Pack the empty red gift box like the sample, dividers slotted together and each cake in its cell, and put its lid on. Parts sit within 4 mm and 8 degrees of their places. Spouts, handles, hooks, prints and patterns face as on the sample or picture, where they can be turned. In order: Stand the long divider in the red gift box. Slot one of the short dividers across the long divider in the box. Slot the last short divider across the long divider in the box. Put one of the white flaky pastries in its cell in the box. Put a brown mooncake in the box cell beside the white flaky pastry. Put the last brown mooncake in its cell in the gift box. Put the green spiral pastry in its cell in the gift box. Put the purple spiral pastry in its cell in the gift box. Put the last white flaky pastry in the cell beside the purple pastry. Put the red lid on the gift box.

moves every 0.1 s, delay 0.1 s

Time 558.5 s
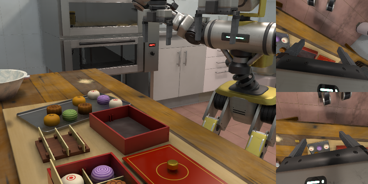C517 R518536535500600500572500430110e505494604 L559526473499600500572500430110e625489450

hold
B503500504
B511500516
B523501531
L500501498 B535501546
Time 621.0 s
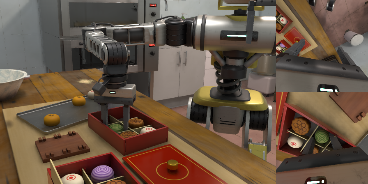C517 R483584439500600500402500519050e460527507 L578520412500600500596500472110e648482422

R495466518500500500507
R492477534
R489490546
R487498552
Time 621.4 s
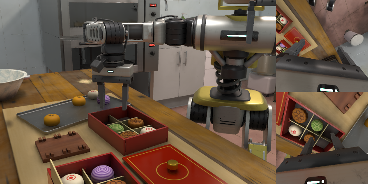C517 R481572449500600500402500519057e459524515 L578520412500600500596500472110e648482422

R487500553
R488500553
R488500553e519496557
R487500553e525499556
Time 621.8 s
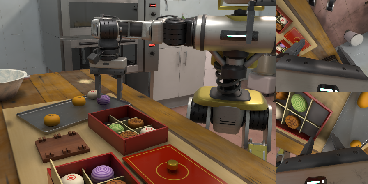C517 R475572471500600500402500519057e463521540 L578520412500600500596500472110e648483422

R487500553
R487500553
R488502552
R489508548e538501539
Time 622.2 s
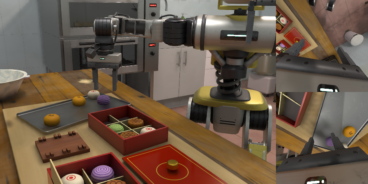C517 R470572494500600499402500519057e476521563 L578520412500600500596500472110e648482422

R490514542
R493516527
R496515513
R499510503
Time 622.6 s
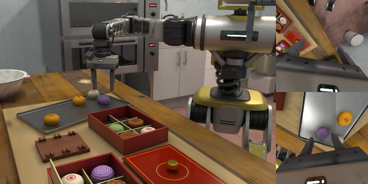C517 R466578509500600500402500519057e490521577 L579520412500600500596500472110e648482422

hold
R500500500
hold
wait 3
R500509500
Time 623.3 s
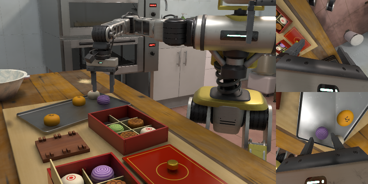C517 R466580509500600500402500519057e490520577 L578520412500600500596500472110e648482422

R500518500
R500520500
R500515500
R500508500e499504499
